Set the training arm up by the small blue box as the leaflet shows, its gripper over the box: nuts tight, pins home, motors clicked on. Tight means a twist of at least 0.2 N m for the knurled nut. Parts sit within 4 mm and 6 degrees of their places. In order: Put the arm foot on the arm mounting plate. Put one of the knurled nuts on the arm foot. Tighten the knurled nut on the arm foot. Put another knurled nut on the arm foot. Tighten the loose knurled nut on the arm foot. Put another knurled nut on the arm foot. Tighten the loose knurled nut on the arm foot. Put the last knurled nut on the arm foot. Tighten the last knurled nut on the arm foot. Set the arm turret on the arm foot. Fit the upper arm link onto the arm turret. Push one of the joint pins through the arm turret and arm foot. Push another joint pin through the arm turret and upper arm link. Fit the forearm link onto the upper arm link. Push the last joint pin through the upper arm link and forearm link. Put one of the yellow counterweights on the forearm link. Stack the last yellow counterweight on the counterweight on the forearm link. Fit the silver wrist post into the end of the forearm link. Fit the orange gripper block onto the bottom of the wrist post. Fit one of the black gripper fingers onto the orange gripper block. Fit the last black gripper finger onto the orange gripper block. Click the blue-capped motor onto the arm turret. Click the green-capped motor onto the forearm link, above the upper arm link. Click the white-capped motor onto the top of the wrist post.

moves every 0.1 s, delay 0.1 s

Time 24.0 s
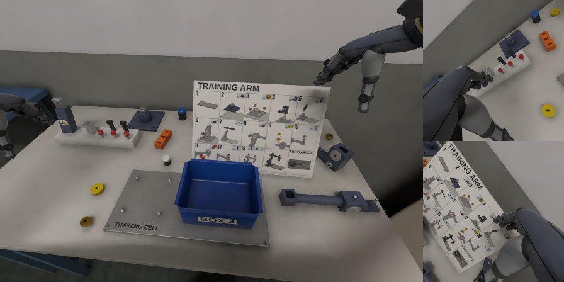C545 R568548335500600500468500595096t515488623i521606624m504606625r487607622l472604602e629540266 L391571323500600500498500400096t515512623i521394624m504394625r487393622l472396602e365575245 E502544

L499500499
hold
hold
hold
hold
Lr500503501
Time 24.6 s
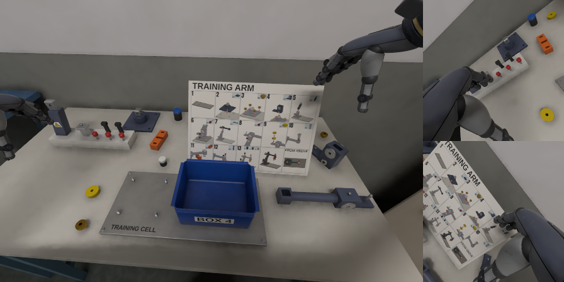C545 R568548335500600500468500595096t515488623i521606624m504606625r487607622l472604602e629540267 L391571323500600500498500400096t515512623i521394624m504394625r487393622l472396602e365576244 E502544

Li501500500m501500500r500525500l501510505
Li502500500m502500500r501555484l504540505
Lr502560458l507562484
Li502500500r502539446l506553457
Lr502514464l503526456
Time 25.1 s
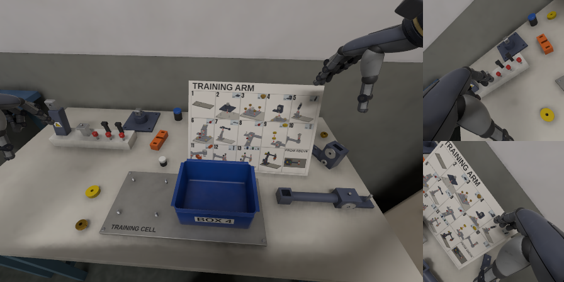C545 R568548335500600500468500595096t515488623i521606624m504606625r487607622l472604602e629540267 L391571323500600500498500400096t515512623i523395624m506394625r489460576l479462578e365576244 E502544

Lr501502487l500503472
Lr500500498l500500492
L502500503t500495501i500508501m500505500r500499496l501499496
L505498513500499500500t500488501m500512500
L507497523500498500500t500492501i500507501m500512500r500500497l500499498
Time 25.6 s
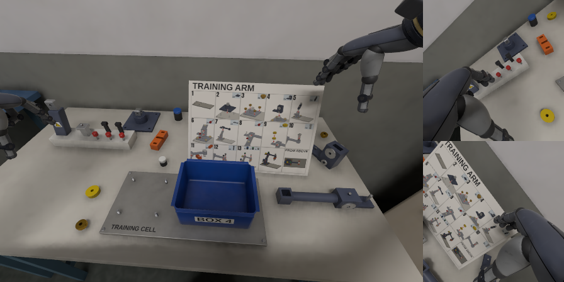C545 R568548335500600500468500595096t515488623i521606624m504606625r487607622l472604602e629540267 L393571327500600499498499400087t515504624i524402625m506402625r490459567l479461560e364572245 E502544

R501500500 L506499526500497500500t500494500i500505500m500505500e496471508
L506502525500497500500i500501500e504497523
L507502526501498499500t500490501i500505500m500503500r500500499l500500499e511518534
R499500501 L508504529501498500500t500498500i500502500m500502500r500500499l501500500
L512508541500497500500t500491501i500504501m500504500l501500499
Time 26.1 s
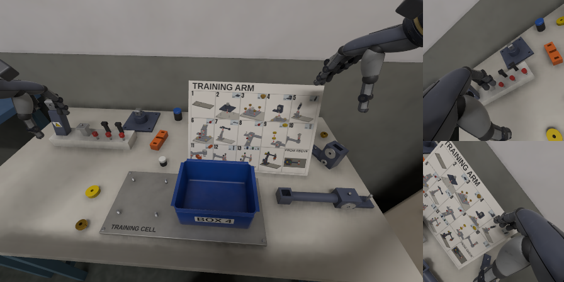C545 R568548335500600500468500595096t515488623i521606624m504606625r487607622l472604602e629540267 L396572340500600499503499400074t515497625i524407626m506407625r490460566l479461559e367570258 E502544

L516510552500496500500t500503500i500500499m501500500r500500501l500500501
R501500500 L518513558501496501500i500500499
L517517558501496501500i500499499m500499500
L516519556501496500500i500499500
L516520555501496500500
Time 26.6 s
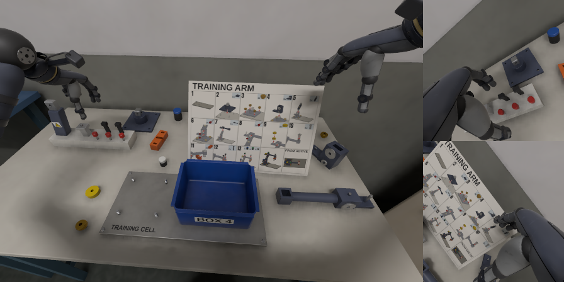C545 R568548335500600500468500595096t515488623i521606624m504606625r487607622l472604602e629540267 L404580370500600499510499400077t515499625i524407625m506407625r490460567l478461560e383576284 E502544

L515522555501496500500
L515524555501496500500
L515527554502496501500
L514530550502496501500
L511531543501496500500
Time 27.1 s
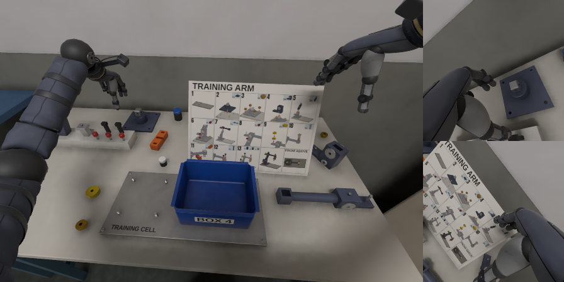C545 R568548335500600500468500595096t515488623i521606624m504606625r487607622l472604602e629540267 L412593400500600499517499401077t515499625i524407625m506407625r490460567l478461560e404574302 E502544

R499500500 L508529535501497500500
L505525524502497500500
L503519514
L500511506
hold
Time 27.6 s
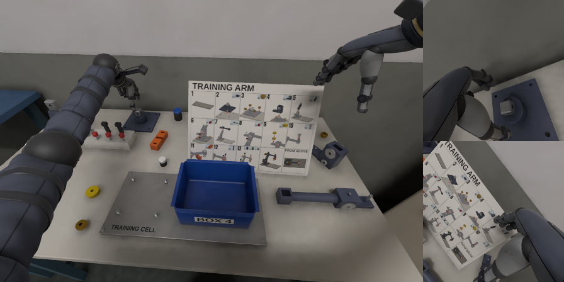C545 R567548335500600500468500595096t515488623i521606624m504606625r487607622l472604602e629540267 L415605411500600500520500402077t515499625i524407625m506407625r490460567l478461560e416570309 E502544

hold
R501500500 L500500500
hold
L500503500
L500514500
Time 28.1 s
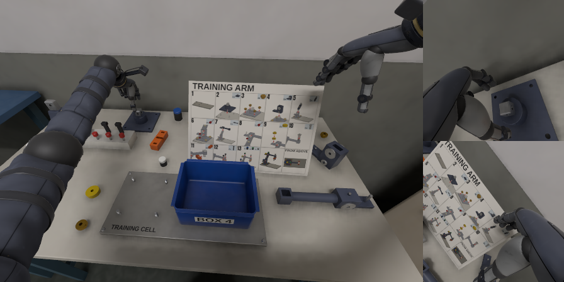C545 R568548335500600500468500595096t515488623i521606624m504606625r487607622l472604602e629540267 L415606412500600500520500402077t515499625i524407625m506407625r490460567l478461560e416571309 E502544

L499526500
L499533500
L500533500
L499527500500499500500
L499519500
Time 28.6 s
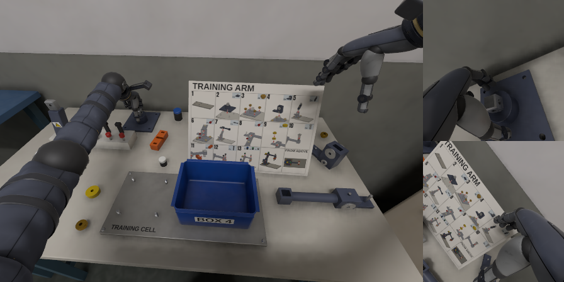C545 R568548335500600500468500595096t515488623i521606624m504606625r487607622l472604602e629540267 L415621411500600500521500402077t515499625i524407625m506407625r490460567l478461560e418577308 E502544

L500509500
hold
L501499500
Lt500497499i500506500m500505500
hold
Lt500497500i500506500m500505500
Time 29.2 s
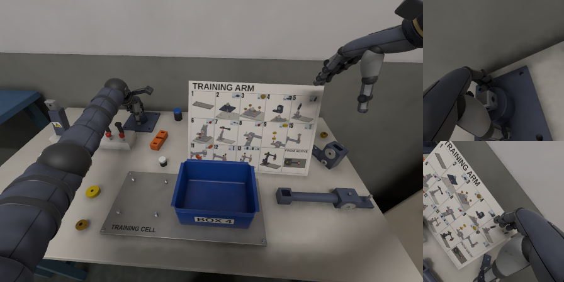C545 R568548335500600500468500595096t515488623i521606624m504606625r487607622l472604602e629540267 L415623412500600500521500402071t515497624i524412625m506411625r490460567l478461560e418577308 E502544

L500500500t500495500i500506500m500505500
Lt500494500i500506500m500505500
Li500506500m500505500
Lt500495500i500505500m500505500
Lt500495500i500505500m500505500
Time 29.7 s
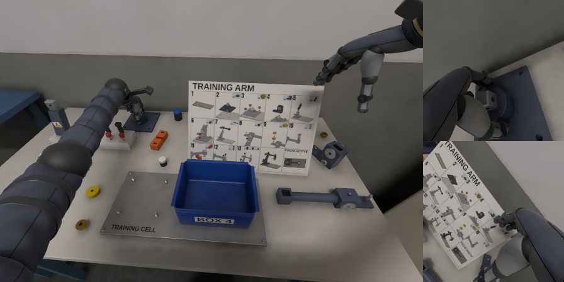C545 R568548335500600500468500595096t515488623i521606624m504606625r487607622l472604602e629540267 L415623412500600500521500402058t515491624i524419625m506417625r490460567l478461560e418577308 E502544

Lt500495500i500499500m500505500
Lt500495500i500499500m500505500
Lt500492500i499505500m500504499r500500499l501500499
Lt501478497i499513499m500510497r500500497l501500497
Lt503465492i498519497m500517495
Lt503463490i499519497m500518495r500500497
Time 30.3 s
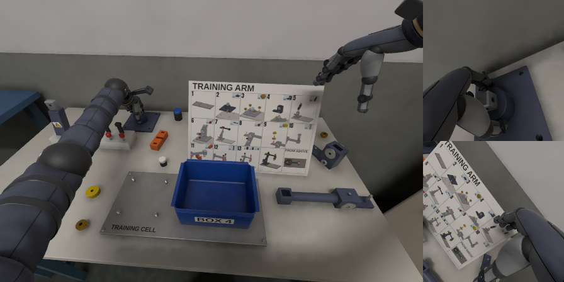C545 R568548335500600500468500595096t515488623i521606624m504606625r487607622l472604602e629540267 L415623412500600500521500402050t515486624i524420625m506421625r490460564l479461557e419577308 E502544

Lt503462489i498520496m500519494r500500497l501500497
Lr500500497
Lr500500497
Li498521496r500500497l500500498
hold
L500497500500501501500r500499497l500500498
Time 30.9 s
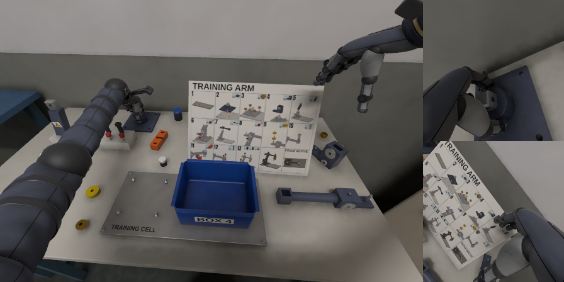C545 R568548335500600500468500595096t515488623i521606624m504606625r487607622l472604602e629540267 L415623412500600500521500402050t515485624i524420625m506421625r490460560l479460554e418577308 E502544

L501487501500502501500
L503472502500505500500
L508453500501513499500r500499499l500499499
L512442492501519500500
L517443479501524500500
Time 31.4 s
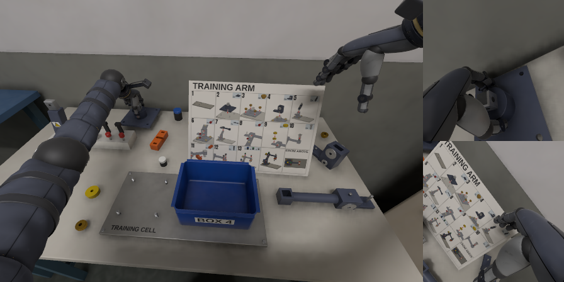C545 R568548335500600500468500595096t515488623i521606624m504606625r487607622l472604602e629540266 L418611411500600500507500400050t515486624i524421625m506421625r490459557l479460552e416572308 E502544

L520451465500528500500t504463489r499499499l500499499
L520463453499528500500
L520471446499527500500e469513479
L521479442499526499500
L520486440499525499500
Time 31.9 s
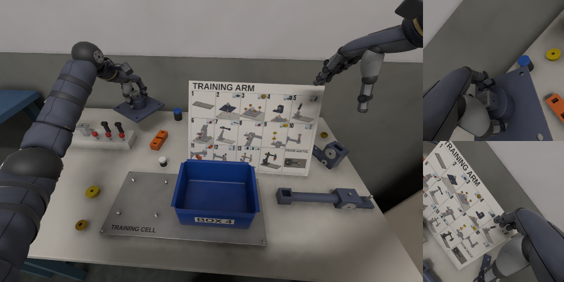C545 R568548335500600500468500595096t515488623i521606624m504606625r487607622l472604602e629540267 L429590389499600501459500409050t516486624i524421625m506421625r490458556l478459551e401579298 E502544

L520493439499524499500
L518498439499523499500
L517502439499522499500
L516506439499521500500
L515511439498520500500
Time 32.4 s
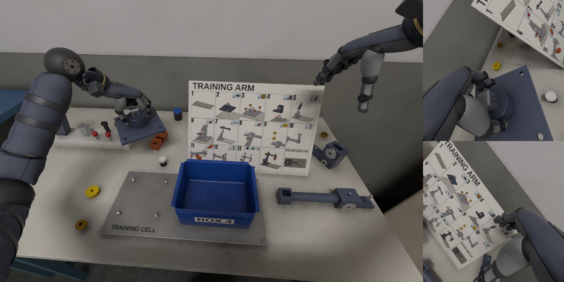C545 R568548335500600500468500595096t515488623i521606624m504606625r487607622l472604602e629540267 L439589357500600501424501435050t516486624i524421625m506421625r490458556l478459551e390588284 E502544

L513515440498520499500
L512520441498519499500
L510524444499518500500
L508525450499516500500
L506524459498513499500
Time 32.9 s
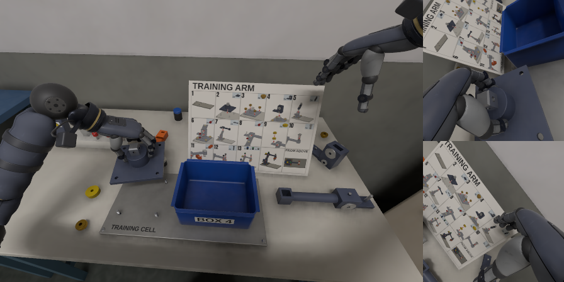C545 R568548335500600500468500595096t515488623i521606624m504606625r487607622l472604602e629540267 L446602324499600501405499469050t516486624i524421625m506421625r490458556l478459551e381595267 E502544

L504520470498509499500
L502514481499506499500
L501506490
L500500497500501500500
hold
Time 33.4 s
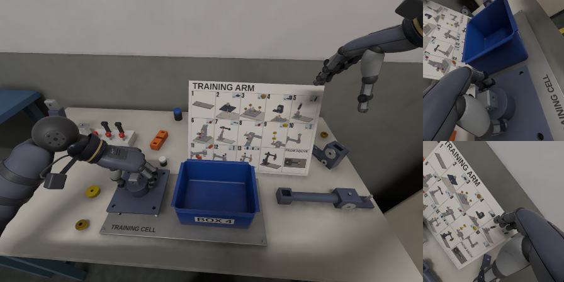C545 R568548335500600500468500595096t515488623i521606624m504606625r487607622l472604602e629540267 L447609314500600500402500479050t516486624i524421625m506421625r490458556l478459551e379597258 E502544

R500500499
L500499499499500500500
L499505500
L499511501499501500500t502463489m500519495r500499499
L500510501
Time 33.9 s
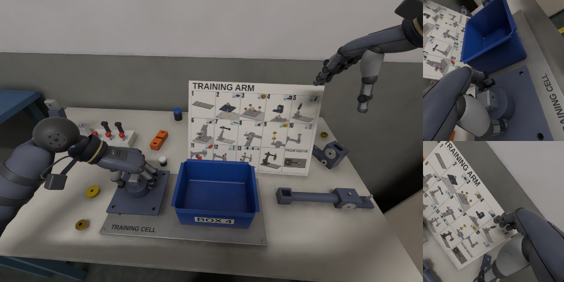C545 R568548335500600500468500595096t515488623i521606624m504606625r487607622l472604602e629540267 L447612315500600499402500479050t516486624i524421625m506421625r490458556l478459551e379598258 E502544

L500506500
L500505499
L500504500
L500501500
hold
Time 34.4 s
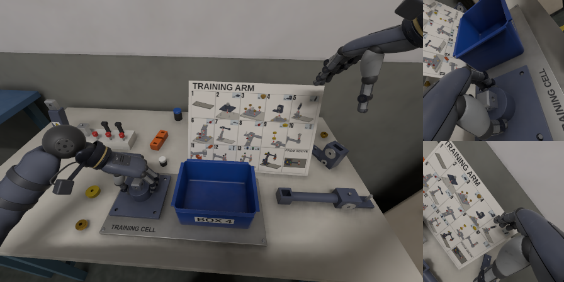C545 R568548335500600500468500595096t515488623i521606624m504606625r487607622l472604602e629540267 L447616315500600498402500480050t516486624i524421625m507421625r490457556l478459551e379599256 E502544

hold
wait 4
L501500499
L501502499
L500503499
L500503500499500500500
